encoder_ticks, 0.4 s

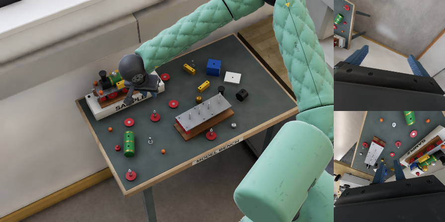R joints 117 32 -121 111 -84 83 -53, 725 -142 305, 6 -31 -95, 83 55 -13, 25. L joints 132 60 -117 97 111 -98 33, 749 457 547, 0 0 -100, 0 100 0, 110. Torso joints 804. Base. Camera -73 438 1552, 45 -37 -81, -67 -74 -4
3377,2415,667,3313,1097,2996,1449,25,3552,2730,716,3147,3308,936,2426,110,804,0,0,2048

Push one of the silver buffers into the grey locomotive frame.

3310,2349,613,3277,1061,2982,1689,25,3553,2730,717,3146,3308,935,2426,110,803,0,0,2048
